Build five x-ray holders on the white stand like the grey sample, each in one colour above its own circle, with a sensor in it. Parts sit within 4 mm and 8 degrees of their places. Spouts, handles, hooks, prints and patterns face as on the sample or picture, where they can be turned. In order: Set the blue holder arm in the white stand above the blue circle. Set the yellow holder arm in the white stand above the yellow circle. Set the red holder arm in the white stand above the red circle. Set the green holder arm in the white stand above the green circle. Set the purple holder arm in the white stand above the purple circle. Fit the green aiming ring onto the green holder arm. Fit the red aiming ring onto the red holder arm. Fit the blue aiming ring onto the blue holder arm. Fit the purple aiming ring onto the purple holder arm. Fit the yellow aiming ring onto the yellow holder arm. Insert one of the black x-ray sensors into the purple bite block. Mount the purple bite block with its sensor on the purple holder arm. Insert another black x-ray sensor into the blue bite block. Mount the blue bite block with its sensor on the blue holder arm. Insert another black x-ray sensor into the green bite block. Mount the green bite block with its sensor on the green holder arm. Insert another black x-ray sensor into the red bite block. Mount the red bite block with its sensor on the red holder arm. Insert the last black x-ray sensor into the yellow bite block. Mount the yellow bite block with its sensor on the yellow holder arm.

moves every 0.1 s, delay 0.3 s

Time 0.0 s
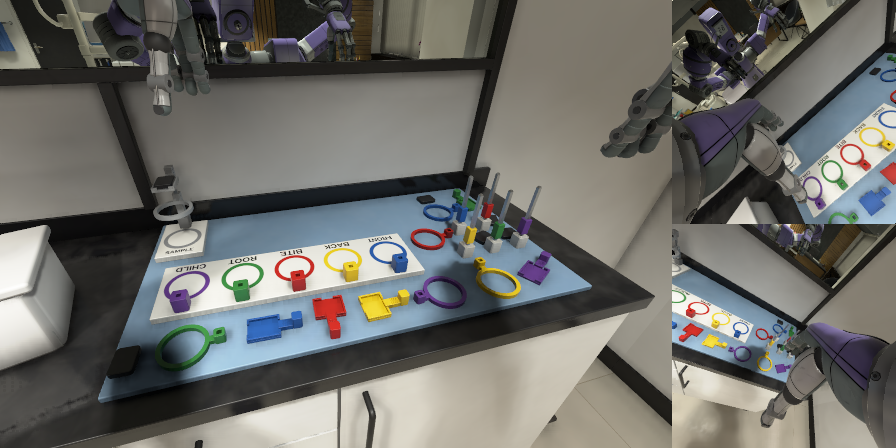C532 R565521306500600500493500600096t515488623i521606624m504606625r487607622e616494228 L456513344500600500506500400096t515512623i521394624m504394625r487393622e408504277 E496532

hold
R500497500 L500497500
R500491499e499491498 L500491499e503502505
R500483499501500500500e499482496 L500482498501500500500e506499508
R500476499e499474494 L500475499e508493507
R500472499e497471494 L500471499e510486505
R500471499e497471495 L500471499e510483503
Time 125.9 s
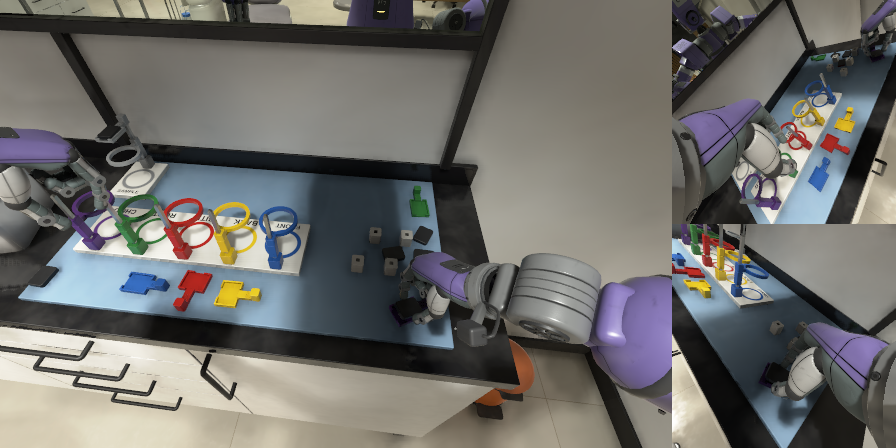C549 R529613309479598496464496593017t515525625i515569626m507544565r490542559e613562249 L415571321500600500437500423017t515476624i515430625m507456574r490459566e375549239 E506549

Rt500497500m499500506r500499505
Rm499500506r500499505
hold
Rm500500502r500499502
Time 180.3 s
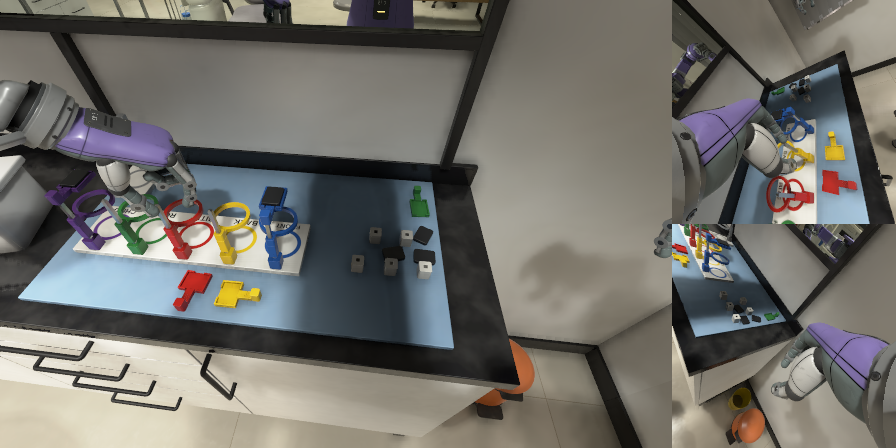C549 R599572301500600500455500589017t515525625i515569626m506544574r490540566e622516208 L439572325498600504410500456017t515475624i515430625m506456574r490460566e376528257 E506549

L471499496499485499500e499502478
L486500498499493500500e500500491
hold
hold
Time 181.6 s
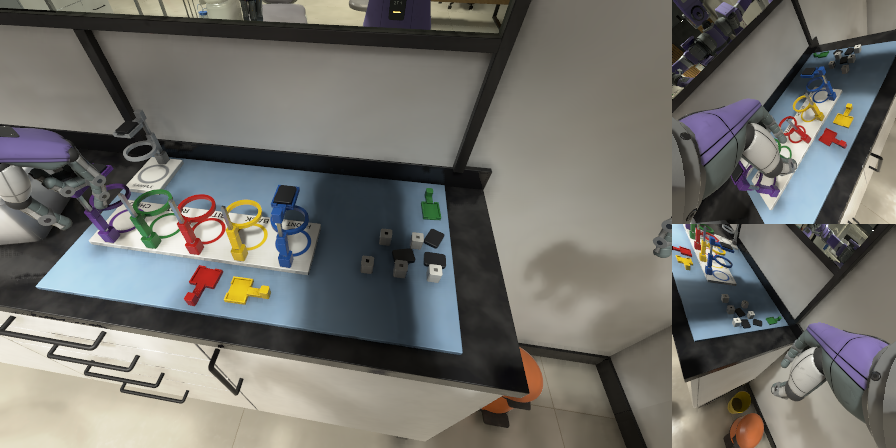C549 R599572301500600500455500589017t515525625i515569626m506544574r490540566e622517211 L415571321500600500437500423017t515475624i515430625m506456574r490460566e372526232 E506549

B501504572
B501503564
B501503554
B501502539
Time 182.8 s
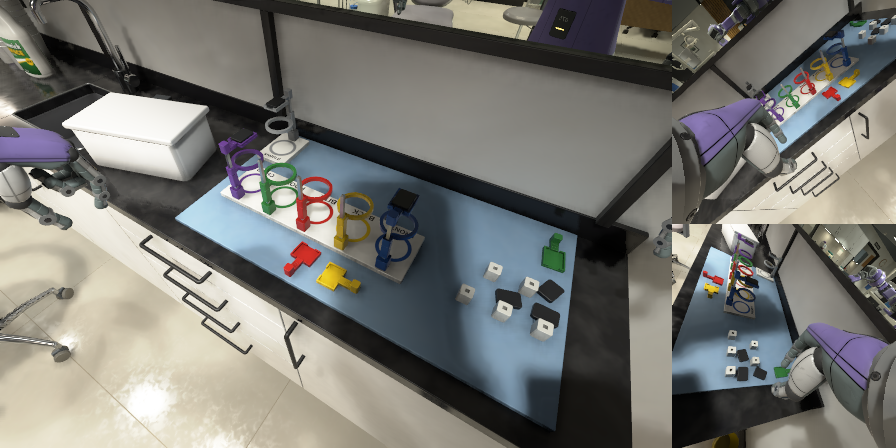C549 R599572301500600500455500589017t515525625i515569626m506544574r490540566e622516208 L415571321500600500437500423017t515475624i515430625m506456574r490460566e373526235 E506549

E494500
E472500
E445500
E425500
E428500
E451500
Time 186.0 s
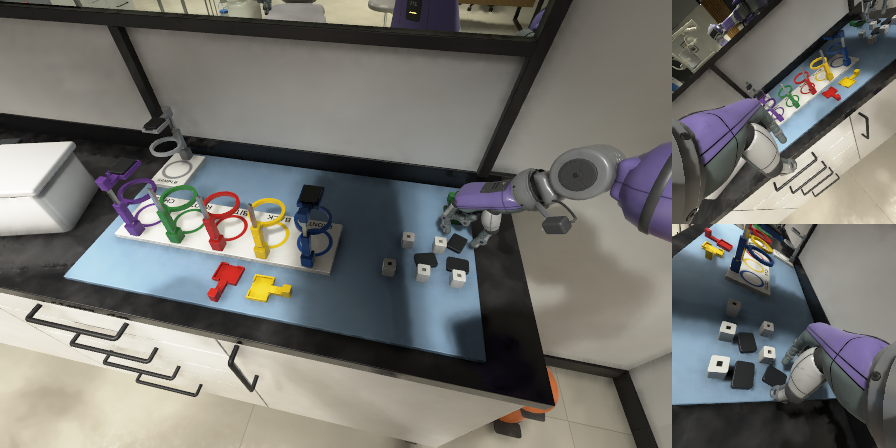C549 R558614344499600500420500560020t515523625i515573626m506544574r490540566e617539273 L390571288500600500466500406017t515475624i515430625m506456574r490460566e379526193 E486549

Rt500501500i500496500
Rt500505498i500494498m500500499r500500499
Rt501507498i501493498m500500497r500500497
Rt501509498i501492498
Rm500500497r500500497
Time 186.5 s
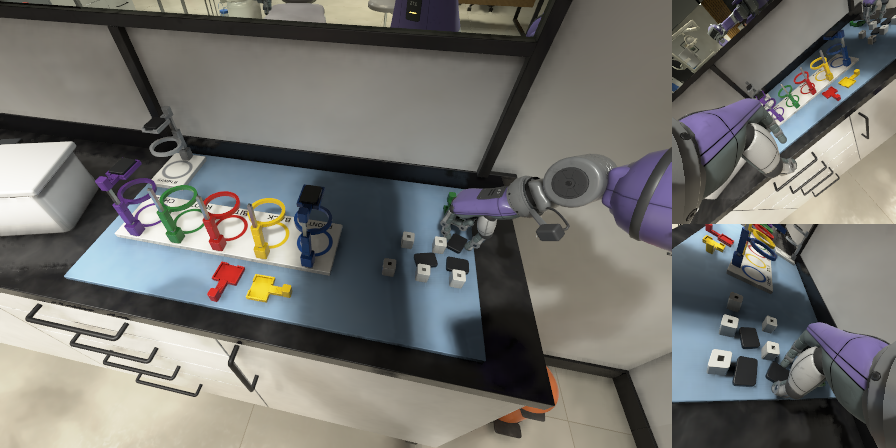C549 R558616344500600500420500560015t515526625i515568626m506544574r490540565e616540274 L390571288500600500466500406017t515475624i515430625m506456574r490460566e379526193 E486549

Rm500500497r500500497
R500499500m500500497
R500493500
R500484501m500500497r500501498
R502473508500495502500
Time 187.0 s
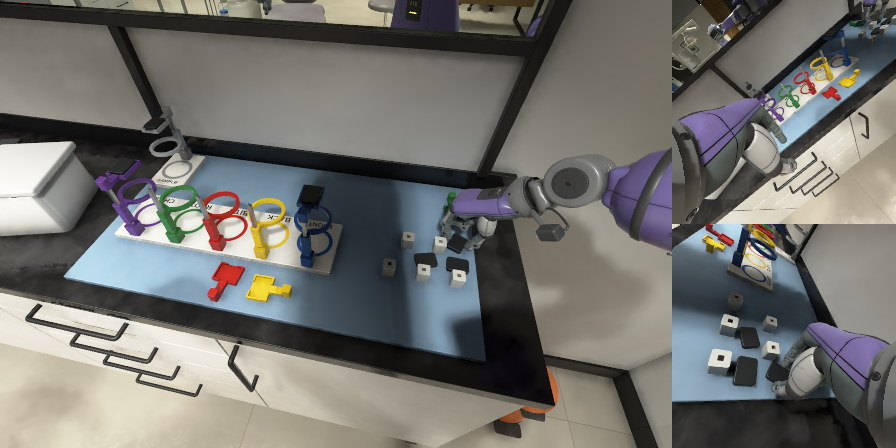C549 R558616344500600500420500560014t515527625i515568626m506544570r490540561e616540274 L390571288500600500466500406017t515475624i515430625m506456574r490460566e379526193 E486549

R505469515498488505500
R507480524495481508500
R507494530494476511500
R506503530494476511500
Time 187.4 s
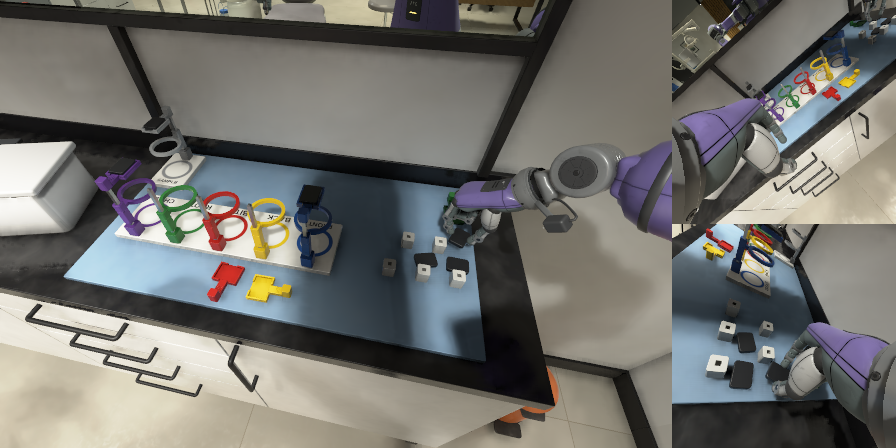C549 R559608346498600500417498556014t515527625i515568626m506544566r490541559e616539275 L390571288500600500466500406017t515475624i515430625m506456574r490460566e379526193 E486549

R506506526494479509500e461521544
R506508522494482506500e455514545
R504510516496487504500
R502513509497492502500
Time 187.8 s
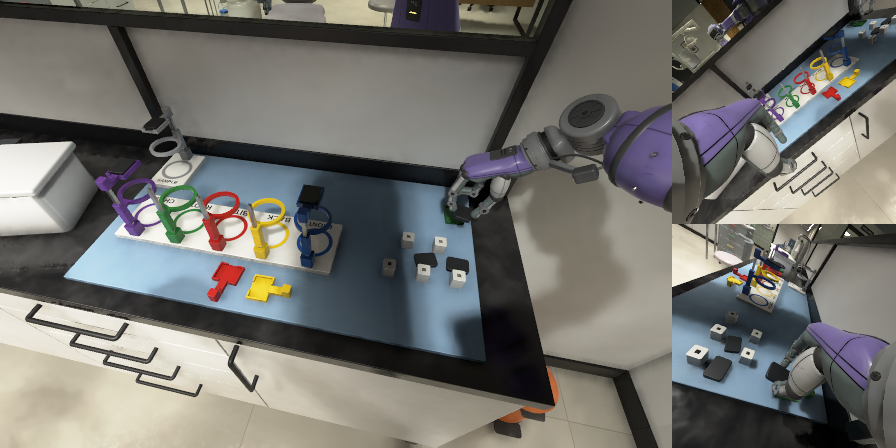C549 R561605357485598489405489528014t515527625i515568626m506544566r490541559e604549290 L390571288500600500466500406017t515475624i515430625m506456574r490460566e379526193 E486549

R502511504
R502505501500499499500
hold
hold
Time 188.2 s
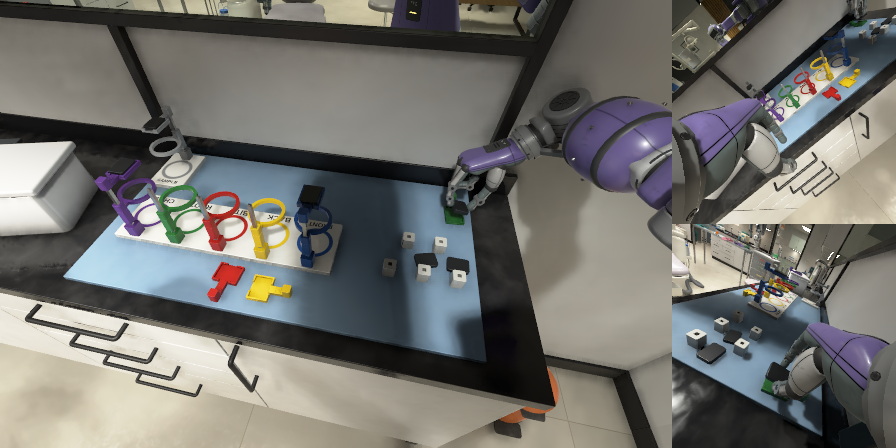C549 R562609362481596481402484513014t515527625i515568626m506544566r490541559e590552301 L390571288500600500466500406017t515475624i515430625m506456574r490460566e379526192 E486549

hold
hold
R499503503499499500500
R497504505499498500500
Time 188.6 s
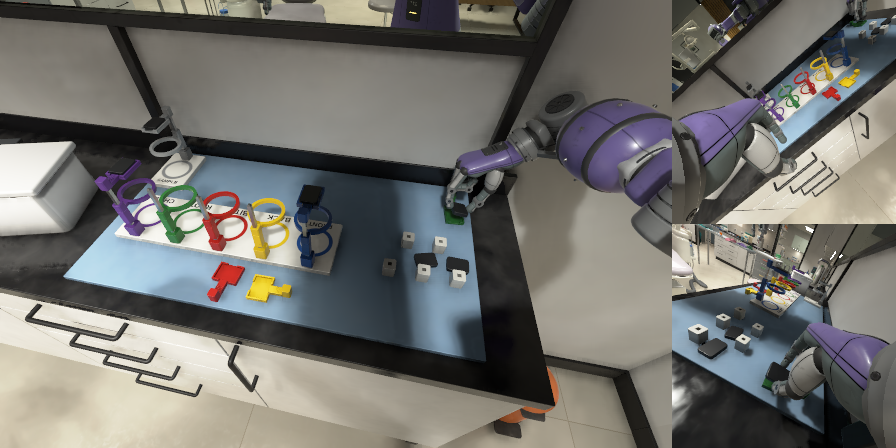C549 R562610362482597481402484513014t515527625i515568626m506544566r490541559e590552301 L390571288500600500466500406017t515475624i515430625m506456574r490460566e379526193 E486549

R497503505
R499501502
hold
hold
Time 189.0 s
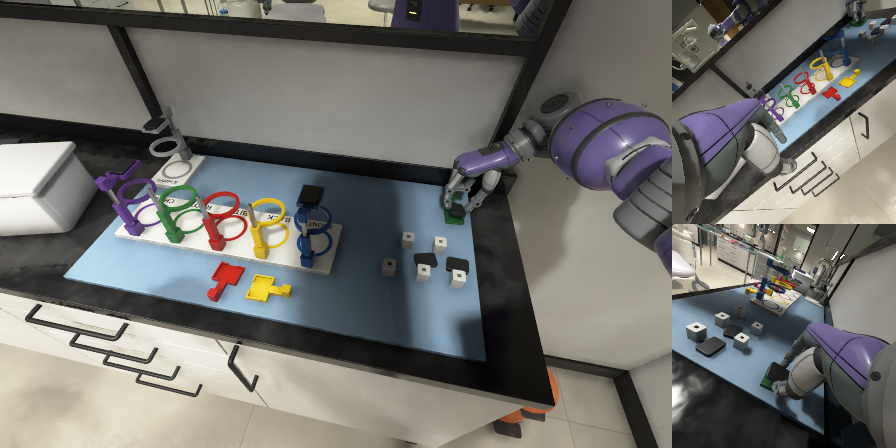C549 R562611363482596480402484511014t515527625i515568626m506544566r490541559e587553304 L390571288500600500466500406017t515475624i515430625m506456574r490460566e379526193 E486549

hold
hold
R497501501
R495503501
R496504500
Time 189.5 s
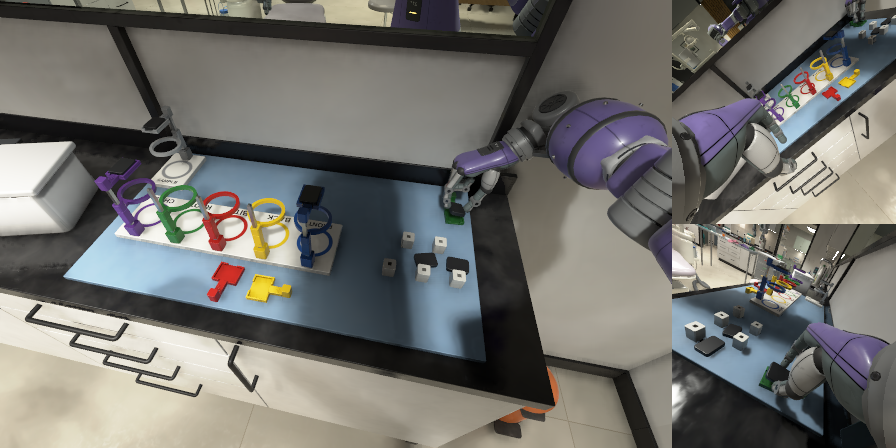C549 R562611364482596480402484511014t515527625i515568626m506544566r490541559e586552304 L390571288500600500466500406017t515475624i515430625m506456574r490460566e379526193 E486549

R499505500
R501503501
R502501502
hold
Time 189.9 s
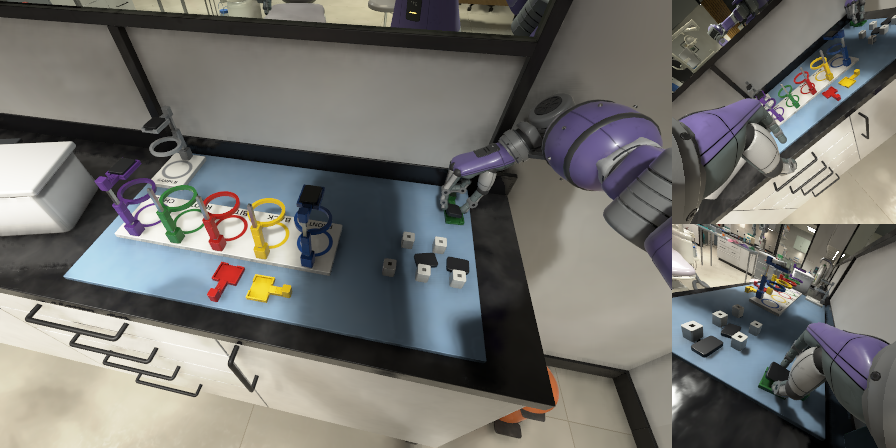C549 R561613364483596480402485511014t515527625i515568626m506544566r490541559e585553305 L390571288500600500466500406017t515475624i515430625m506456574r490460566e379526193 E486549

hold
hold
Rt499507498
hold
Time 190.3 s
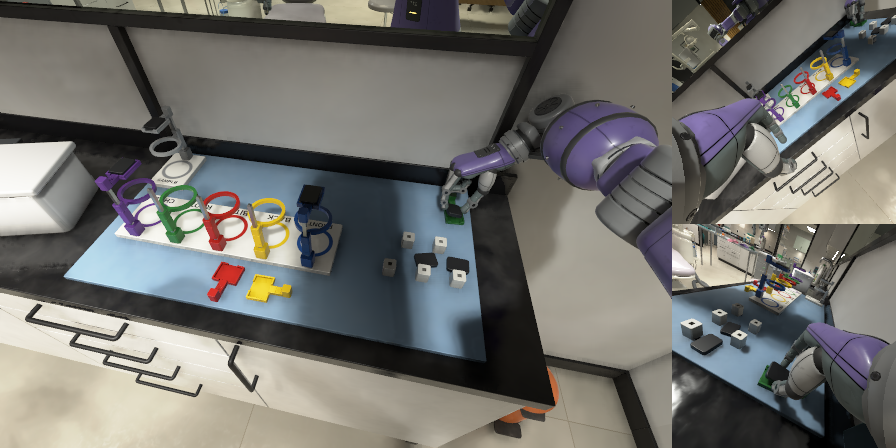C549 R561613364483596480402485511014t516528625i515568626m506544566r490541559e583553306 L390571288500600500466500406017t515475624i515430625m506456574r490460566e379526193 E486549

R500501500500500499500t499508498i501491498
R499501501499500494500m500500499r500501499
R498501501499500490500t500509498
R497500502499500490500r500501499
R496500503498499492500
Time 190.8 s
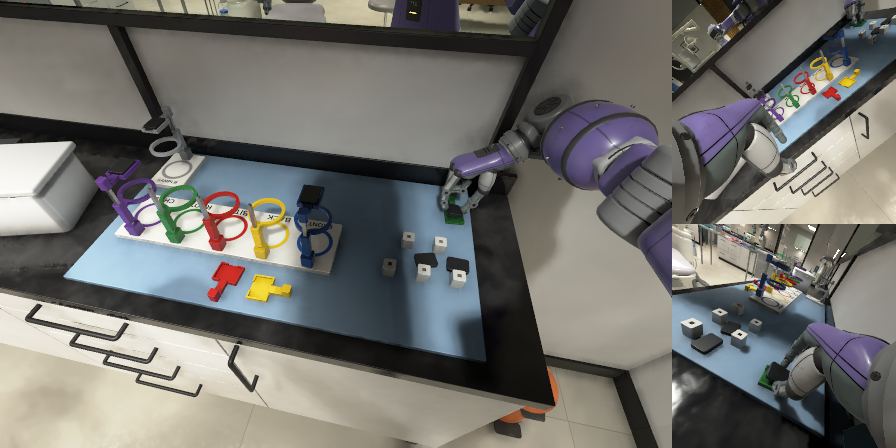C549 R561613364486597479401488511014t514527624i515568626m506544566r490542559e584553305 L390571288500600500466500406017t515475624i515430625m506456574r490460566e379526193 E486549

R495500504i501490498m500501499r500500499
Rt501505499i501493499m500500499
Rt501500500i500497500m500499500r500500501
Rt500498500i500499500m500499501r500500501
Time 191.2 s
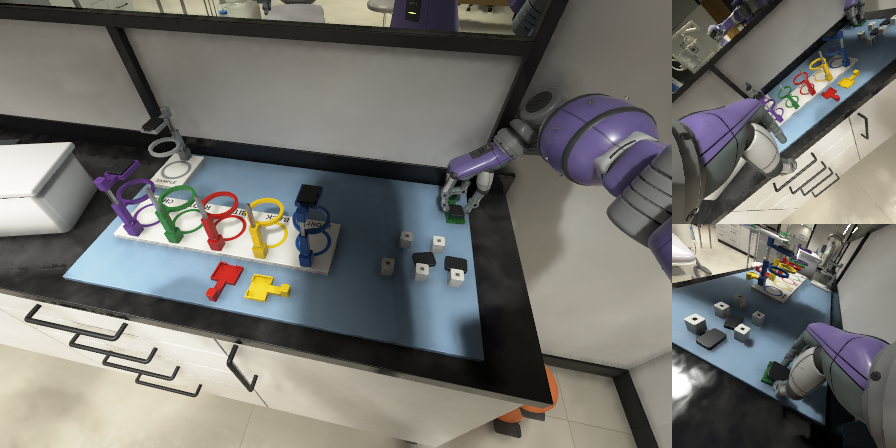C549 R562614365496597477401499513013t514529624i515569626m506544565r490543558e583552306 L390571288500600500466500406017t515475624i515430625m506456574r490460566e377526194 E486549

Rt500497500i500500499m500500501
Rt500497500i501501499
Rt500497500i501502500
Rt500494500i500505500m500500502r500499502
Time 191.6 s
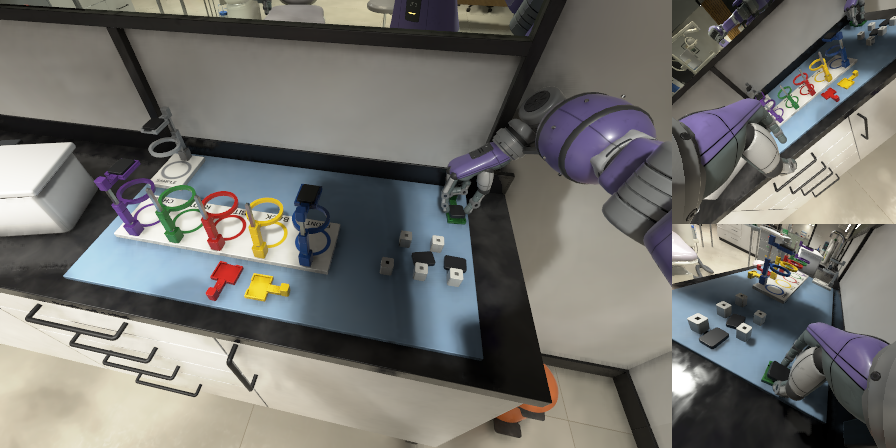C548 R563614365497597477401499512015t514527624i515570626m506544565r490542558e583552307 L390570288500600500466500406017t515475624i515430625m506456574r490460566e378526194 E486549

Rt501494500i500503500m500500505r500498504
Rm500500506r500499505
Rm500500505r500499505
Rm500500504
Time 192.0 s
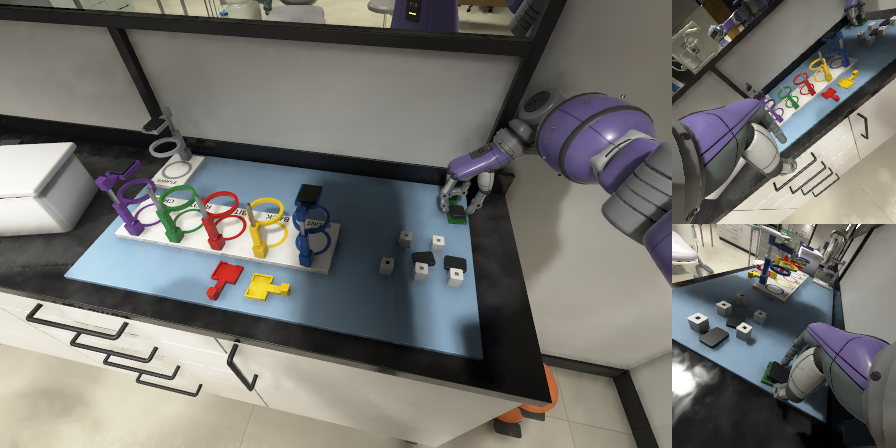C548 R563614365497597477401500513023t514521624i515574625m506544568r490541560e583552307 L390571288500600500466500406017t515475624i515430625m506456574r490460566e378526194 E486549

hold
R488497508r500500501
R488493508
R497502504500500500500t500504500i499496500r500500501
R496502505500500500500t500509500i499491500
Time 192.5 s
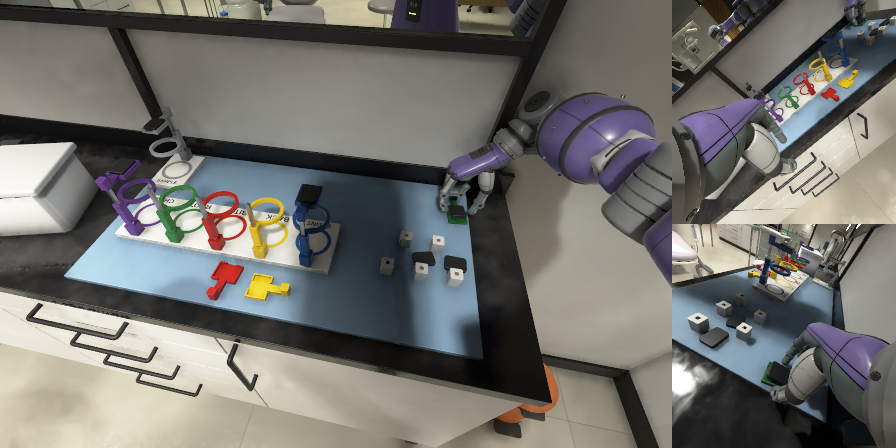C548 R563614365497597477401500513024t515520624i515574625m506544574r490540565e583552307 L390571288500600500466500406017t515475624i515430625m506456574r490460566e378526194 E486549

Rt500511500i500488500
Rt500510500i501487500
Rt500500499i500497499
R499502504500500500500t501502499i501496498m500500499r500500499
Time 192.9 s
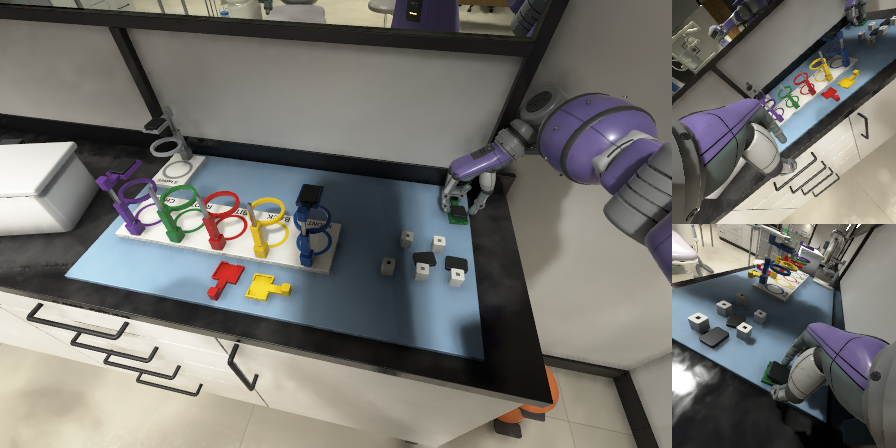C548 R564614365497597477401500513016t515525624i515569626m506544574r490540566e584552307 L390571288500600500466500406017t515475624i515430625m506456574r490460566e379526194 E486549

Rt500501499i500499499
R499502503501500500500t500501501i500501501m500499500r500500501
R498501502503500499500t500500501i500502501m500500501r500500501
R499500501505500499500t500499500i500502500
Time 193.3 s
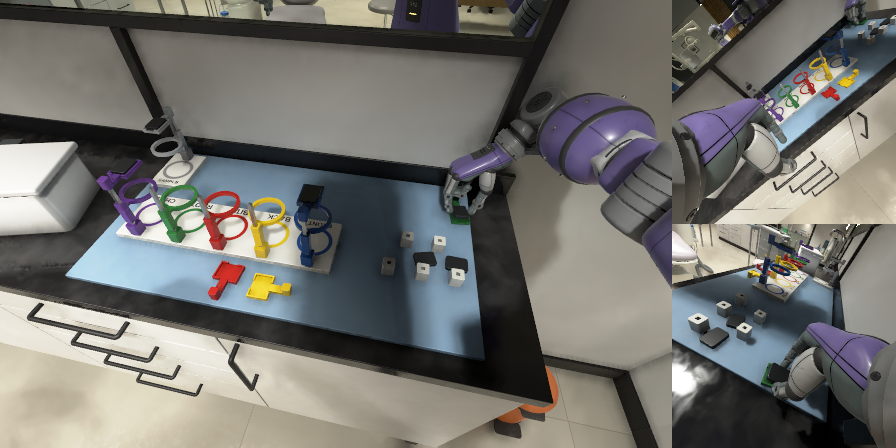C549 R564614364497597477401500513016t515525624i515567625m507544574r490540566e585552306 L390571288500600500466500406017t515475624i515430625m506456574r490460566e379526194 E486549

R499497499508499499500t499499500i500503500
R500493498511500499500t498496499i499505499
R501491498512500498500t499494499i500507499
R501491497513500498500t500504499i500495499
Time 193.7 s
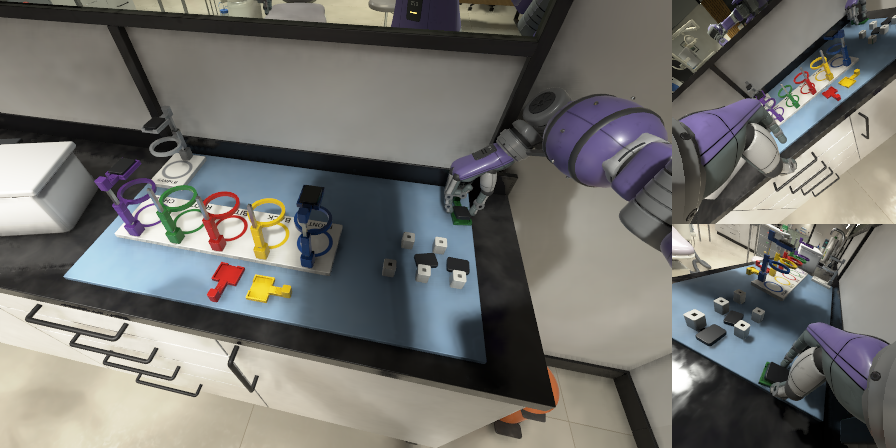C549 R564614364498598482401500514018t516523625i515569626m507544574r490540566e591552301 L390571288500600500466500406017t515475624i515430625m506456574r490460566e379526193 E486549

R499494498512500499500t500512500i501487500
R499496499510500500500i500488500
R499498501506500500500t500511500i501489500
Rt500503500
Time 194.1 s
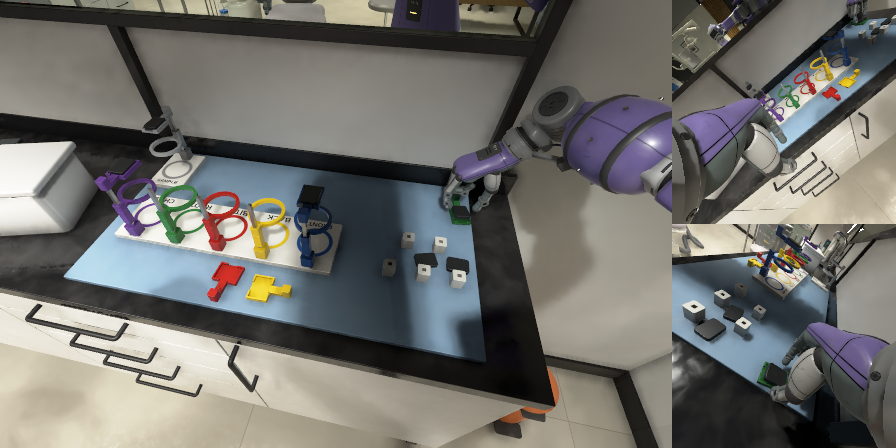C549 R564611364501600499401501513020t515522624i515571625m507544574r490540566e601550293 L390571288500600500466500406017t515475624i515430625m506456574r490460566e379526193 E486549

R500500500t500504500
Rt500501499i500497499
R500501500t501506498i501493498m500500498r500500498
Rt500501500i500499500m499500500r500500499
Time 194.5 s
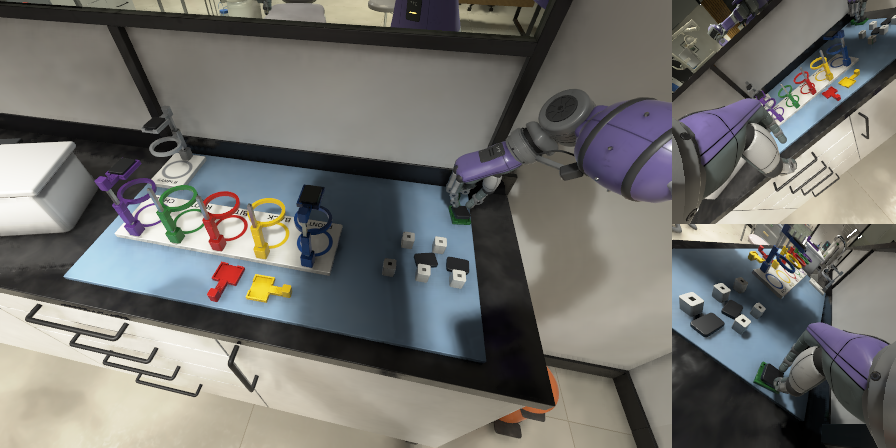C549 R564610364501600507401500513002t515534624i516558626m507544574r490540566e603549291 L390571288500600500466500406017t515475624i515430625m506456574r490460566e379526193 E486549

Rt500503499i500498499m500500499
Rt500504499i501497499m500500497r500500497
Rt500500501i500503501m500500501r500500501
hold
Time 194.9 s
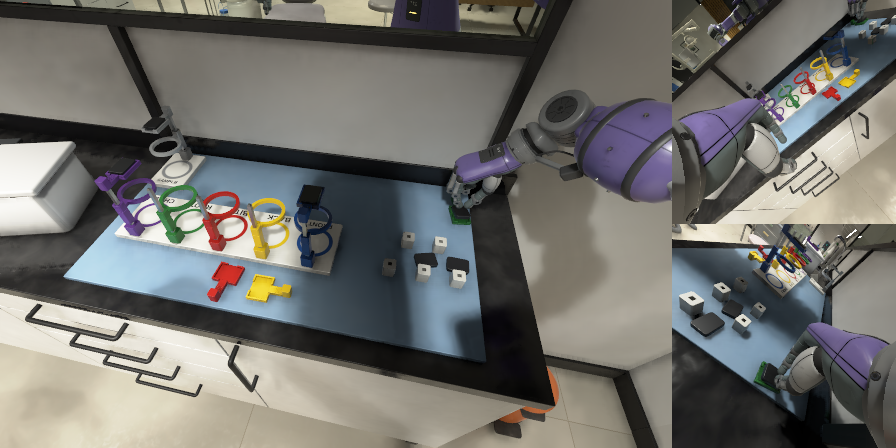C549 R564611364501600507401500513000t515538623i517553624m506544573r490540565e603549291 L390571288500600500466500406017t515475624i515430625m506456574r490460566e379526193 E486549

Ri499504501
R499500500
hold
hold
hold
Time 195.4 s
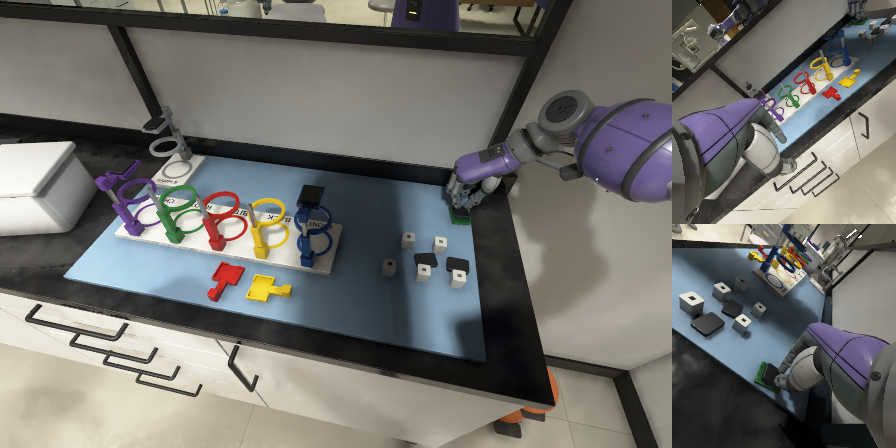C549 R564611364501600507401500513000t515537624i516556626m506544574r490540566e603549291 L390571288500600500466500406017t515475624i515430625m506456574r490460566e379526193 E486549

R500501500
R500503500
R500505500
R499505500
R500506500
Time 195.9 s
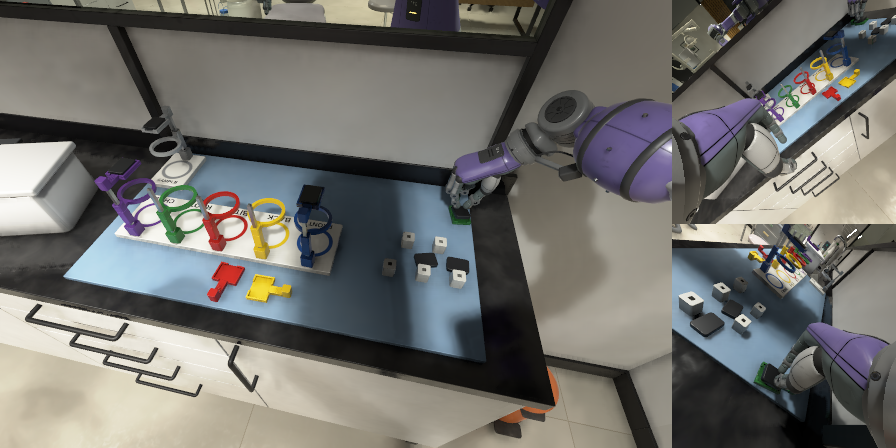C549 R564611364501600507401500513000t515537625i516557625m506544575r490540566e603550291 L390571288500600500466500406017t515475624i515430625m506456574r490460566e379526193 E486549

R500508500
R500510500t500499500
R500511499
Ri500502501
